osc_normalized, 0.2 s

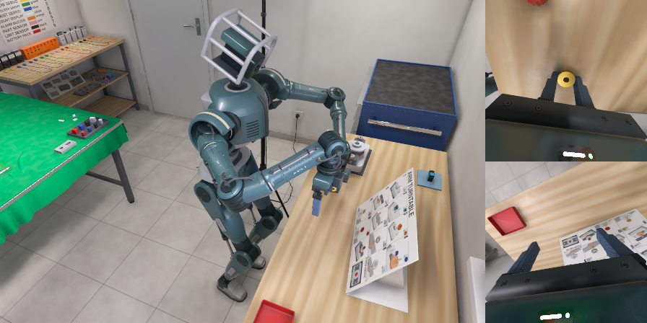R 487 -252 312, 0 0 -100, 0 100 0, 110. L 428 144 12, -1 1 -100, 100 5 -1, 31. Base. Camera 669 -993 1037, -42 67 -61, 86 51 -3

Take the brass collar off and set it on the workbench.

[0.000, 0.000, 0.000, 0.000, 0.000, 0.000, -1.00, 0.001, 0.001, -0.010, 0.000, 0.000, 0.000, 0.65, 0.000, 0.000, 0.000]
